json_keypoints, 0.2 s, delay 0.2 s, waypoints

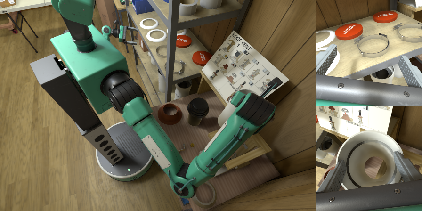R 425 -565 1296, 68 23 -70, 28 -96 -5, 85. L 476 337 1095, 79 -57 -23, -62 -73 -30, 110. Base. Camera -61 -641 1813, 33 44 -83, 79 -61 -1
{"right": {"points": [343.7, -593.3, 1379.6, 410.2, -515.0, 1298.2, 439.6, -615.8, 1293.1]}, "left": {"points": [381.1, 405.6, 1122.8, 435.6, 290.0, 1075.0, 515.7, 384.7, 1114.3]}, "base": [0.0, 0.0, 0.000]}

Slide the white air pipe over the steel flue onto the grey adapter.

{"right": {"points": [327.4, -656.3, 1340.8, 388.4, -581.9, 1249.2, 416.2, -692.7, 1249.0]}, "left": {"points": [381.4, 406.8, 1122.4, 435.9, 291.2, 1074.5, 516.0, 385.5, 1114.6]}, "base": [-0.3, 0.1, 0.000]}
